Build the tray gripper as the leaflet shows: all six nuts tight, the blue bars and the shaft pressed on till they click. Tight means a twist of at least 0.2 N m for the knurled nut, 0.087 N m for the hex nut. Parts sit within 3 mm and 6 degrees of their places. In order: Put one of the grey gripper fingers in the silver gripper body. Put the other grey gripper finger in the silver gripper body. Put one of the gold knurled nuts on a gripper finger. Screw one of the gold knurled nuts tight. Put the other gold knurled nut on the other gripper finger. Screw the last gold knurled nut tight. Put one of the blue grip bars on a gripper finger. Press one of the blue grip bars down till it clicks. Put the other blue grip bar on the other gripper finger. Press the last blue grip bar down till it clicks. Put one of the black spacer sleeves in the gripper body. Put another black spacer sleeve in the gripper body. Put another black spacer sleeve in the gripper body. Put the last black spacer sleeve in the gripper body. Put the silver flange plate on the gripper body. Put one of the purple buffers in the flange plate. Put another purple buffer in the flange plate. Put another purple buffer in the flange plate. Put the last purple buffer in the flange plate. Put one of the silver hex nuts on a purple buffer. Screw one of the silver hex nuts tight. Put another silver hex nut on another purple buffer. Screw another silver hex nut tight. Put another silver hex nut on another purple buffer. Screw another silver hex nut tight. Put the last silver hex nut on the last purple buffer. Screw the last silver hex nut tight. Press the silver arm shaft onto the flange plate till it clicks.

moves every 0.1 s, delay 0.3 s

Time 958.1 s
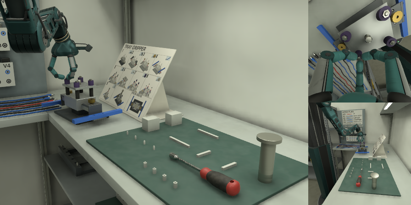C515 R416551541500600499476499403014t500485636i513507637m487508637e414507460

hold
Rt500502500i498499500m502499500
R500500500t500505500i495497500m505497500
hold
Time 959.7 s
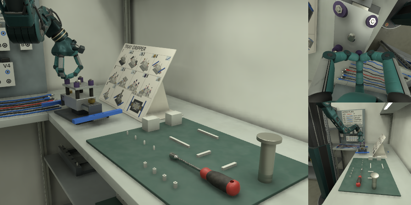C515 R415551541499600500406499465005t500489636i508505636m490506637e410501468

R501501501500553500500
R502500500499537501500
hold
Rm505496496
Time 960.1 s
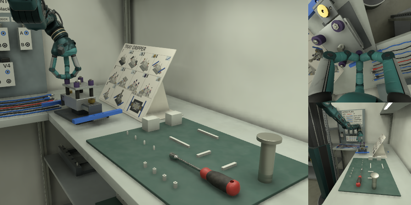C515 R415551541501600501410500544005t500489636i508505636m490506637e408487482

R501501499500500501500
Rt500502499
hold
Rm505497497
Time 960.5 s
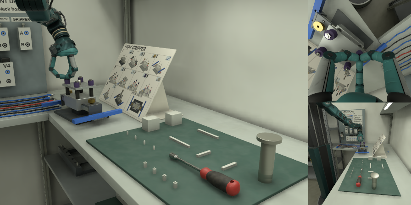C515 R415551541500600500423501564005t500489636i509505637m490506637e409478488

Rt500501500i498499499m502499499
R502501499500498501500t500499500i501500500m499500500
R501501500500483501500
R501501500501462501500t500497500i502501500m498501500
R500501500501448501500t500497500i502501500m497502500
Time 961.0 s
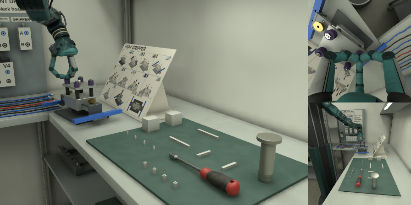C515 R415551541500600500423501564005t500490636i509505637m490506637e409477489

R500501499501443500500i502501500
R499501500501441500500
R500500500501440500500t500499500i502501500
R500500500501441500500
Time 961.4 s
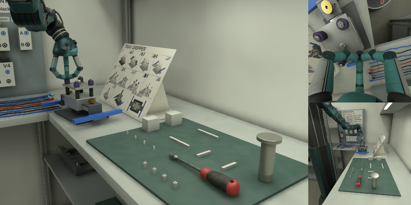C515 R416551541499600499401500516010t500487636i511506637m488507637e408489480

R501500500501442500500
R501500500501442500500
R501500500501441500500
R500500500501456500500
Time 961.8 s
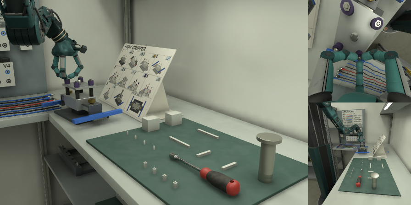C515 R415552541500600499423499437013t500486636i513507637m487508637e410502466

R500499501501478501500
R500500500
hold
Ri499499500m501499500
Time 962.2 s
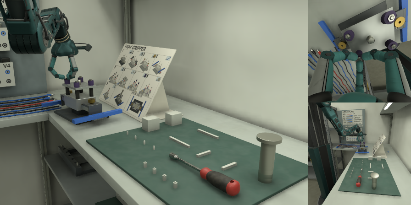C515 R415551541501600500482500402014t500486636i513508637m487508637e415507459

Rt500505501i495497500m505497500
hold
Ri495497499m505497499
Rt500500499i495497499m501500499
R500501499500501500500t500501499i499499499m502499499
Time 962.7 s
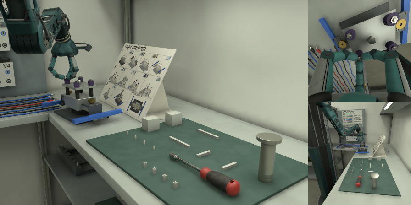C515 R415551541500600500483500401011t500486636i512507637m488507637e415508459

Rt500503497i497498497m504497497
R500501500499515500500t500504497i496498496m506497496
R500501500499536500500t500504498
R500501500499552500500
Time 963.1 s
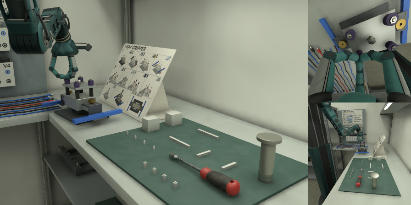C515 R415551541500600500483500401005t500489637i508505637m490506637e415508459

R500501500500558499500
R500501500500559499500
R500501500500559500500
R501501500499559500500
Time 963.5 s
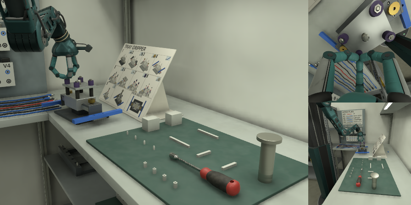C515 R415551541499600500443499418005t500489636i508505636m490506637e412506462

R501501501499559500500
R501501500499557500500
R501501501499555500500
R502501500499544500500
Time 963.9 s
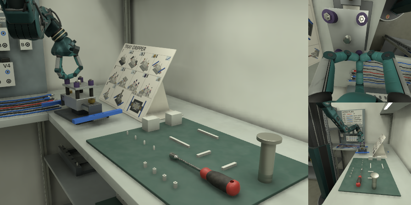C515 R415551541499600500401499488005t500489636i508505636m490506637e408496473

R502501500500524500500
hold
hold
Rt500502499i496498498m504497498
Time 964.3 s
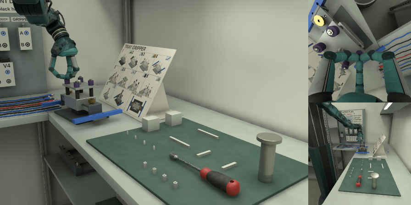C515 R415551541500600500419500559005t500490636i509505636m490506637e408480487

R501501500500496501500t500501499i498499499m502499499
R501501500500478501500t500499500i501500500m499500500
R501502500500459501500t500498500i501501500m499501500
R501501499501447501500t500497500i502501500m498501500
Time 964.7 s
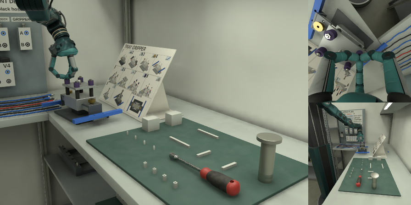C515 R415551541501600500423500564005t500490636i509505636m490506637e409478488

R500501499501442500500t500497500i502501500m497502500
R500501500501440500500t500497500i503501500m497502500
R500500500501440500500
R500499500501440500500
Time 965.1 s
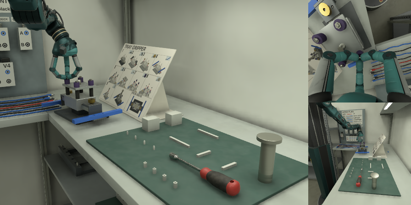C515 R415551541499600500403499522008t500488636i510506637m489506637e408490480

R500500500501441500500
R501500501501441500500m501500500
R501499501501443501500
R501499501502460501500
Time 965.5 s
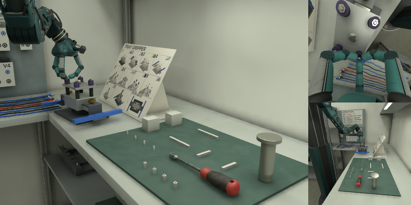C515 R415552540499600499419499442014t500485636i513507637m486508637e410502466

R500499501502482500500
hold
hold
R500500500500501501500
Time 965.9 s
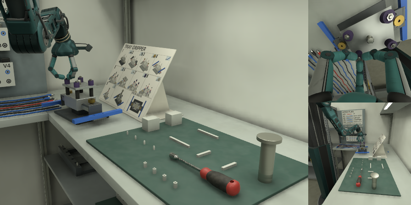C515 R416551541500600500480500402014t500485636i513507637m487508637e415507459

hold
Rt500504500i496498500m504498500
Rt500505500i495497500m505497500
hold
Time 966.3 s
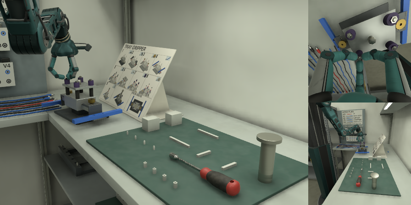C515 R415551541500600500483500401014t500485636i513507637m487508637e415508459

Rt500505500i495497499m501500499
Rt500499500i495497500m500500499
Rt500501499i497498498m503498498
R500502499500509500500t500503497i495497495m506497496
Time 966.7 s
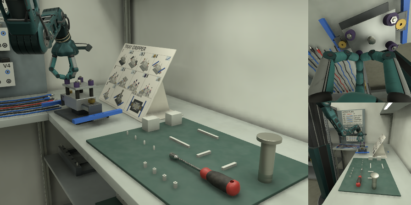C515 R415551541500600500483500401006t500489637i509505637m490506637e415508459

R499502500499530500500
R499502500499549500500i496498496
R499501500499557500500m506497497
R500501500500559500500
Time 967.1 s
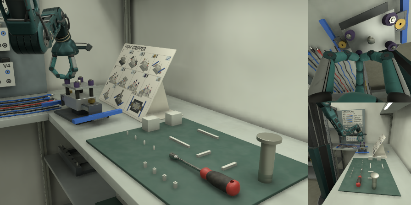C515 R416551541500600500479500402005t500489637i508504637m490506637e415507459

R500501500500559499500
R500501501499559499500
R501501501499559500500
R501501501499558500500
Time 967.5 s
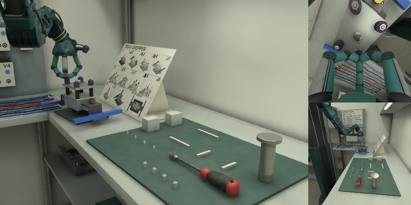C515 R415551541499600500418499442005t500489636i508505636m490506637e410503466

R501501501499555500500
R501501501499549500500
R502501500499531500500
R502501500499513500500
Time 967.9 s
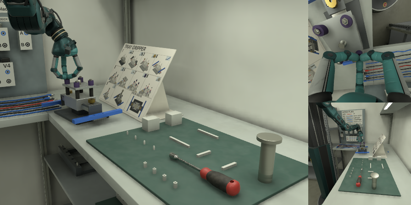C515 R415551541499600501403499522005t500489636i508505636m490506637e408490479

hold
hold
Rt500502499i496498498m504498498
R502501499500496501500t500501499i499499499m501499499
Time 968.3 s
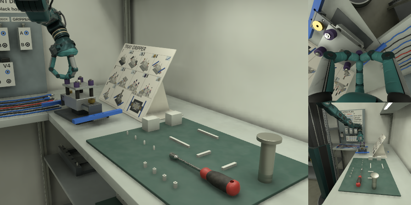C515 R415551541500600500423500564005t500489636i509505637m490506637e409478488

R502501500500479501500t500499500i501500500m499500500
R501502500500461500500t500498500i501501500m499501500
R501501499500449500500t500497500i502501500m497501500
R501501498500443500500t500497500i502501500m497502500
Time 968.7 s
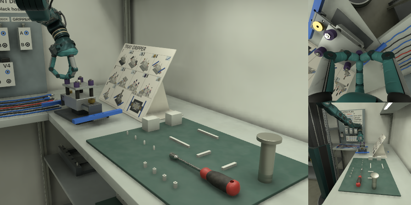C515 R415551541500600500422500563005t500489636i509505637m490506637e409478488

R501501499500441500500i502501500
R500500499501441500500i502501500
R500500500501441500500t500499500
R501500499501441500500
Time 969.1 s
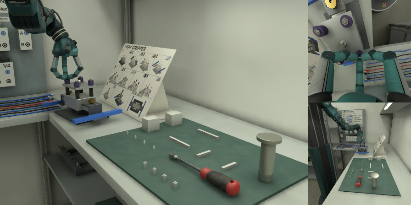C515 R415552541499600500400499503010t500487636i511506637m488507637e408493476

R501500499501442500500
R501500500501443500500
R501500501501458500500
R501500501501480500500
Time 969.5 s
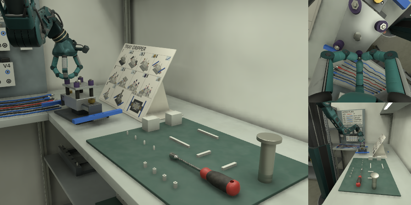C515 R415552541499600499432499427013t500485636i512507637m487507637e411504464

hold
hold
Rt500501501i499499500m501499500
Rt500505501i495497500m505497500
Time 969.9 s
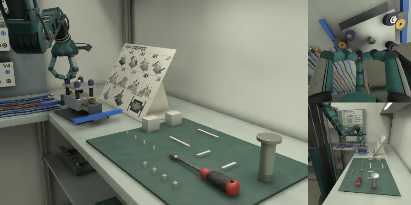C515 R416552541500600500483500401013t500485636i513507637m487507637e415507459

R500500499500501501500t500505500
Rt500505500i495497500m505497500
Rt500500499i495497499m500500499
R500500500500504500500t500502498i497498497m503498497
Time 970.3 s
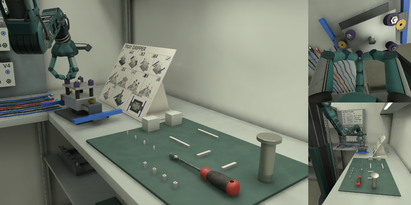C515 R415552541500600500483500401011t500486637i511507637m488507637e415508459

R500501500499523500500t500504496i495497495m506497495
R499501500499544500500i496498496
R499501500499555499500t500503498i497498497m505497496
R500501500500558499500
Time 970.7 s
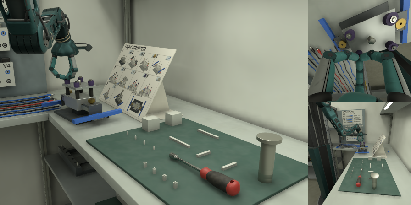C515 R416551541499600500481500402005t500488637i508505638m490506637e415508459

R500501500500559499500i496498497
R500501500500559500500
R501501501499559500500
R501500501499558500500
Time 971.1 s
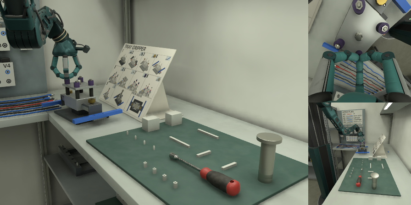C515 R415551541499600500422499438005t500489636i508505636m490506637e411503465

R501500501500555500500
R501501501500552500500
R502500500499537500500
R502500500499517500500
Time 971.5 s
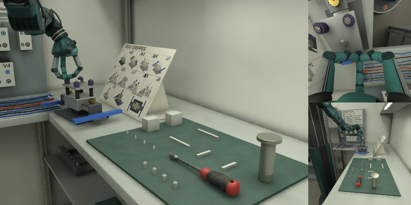C515 R415551541499600500401499517005t500489636i508505636m490506637e408491478

hold
hold
R502501500501500501500t500502499
R502501500501497501500t500501500i498499499m502498499
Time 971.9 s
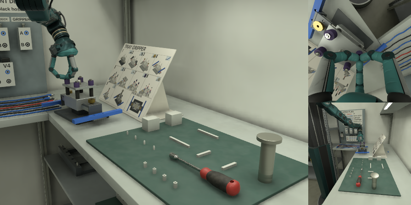C515 R415551541501600499423501564005t500489636i509505637m490506636e409477489

R502501500501479501500t500499500i501500500m499500500
R501501500500460501500
R501501500500448501500t500497500i501501500m498501500
R500501500500443501500t500497500i502501500m497502500
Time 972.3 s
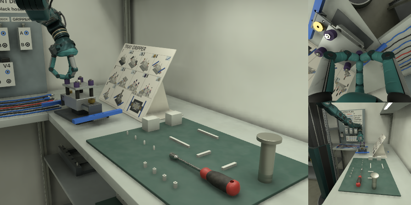C515 R415551541501600500423501563005t500490636i509505637m490506636e409478488

R500501500501441500500t500497500i502501500
R500500500501440500500i502501500
R500500500501441500500i502501500
R501500500501442500500
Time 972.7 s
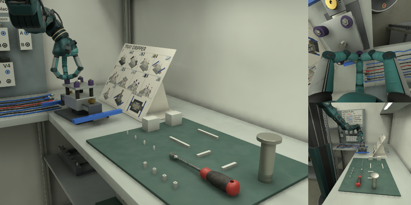C515 R415552541499600499400499504009t500487636i510506637m488507636e408493477

R501500499501442501500
R501500500501442501500
R501499501502458501500
R500499501502481500500
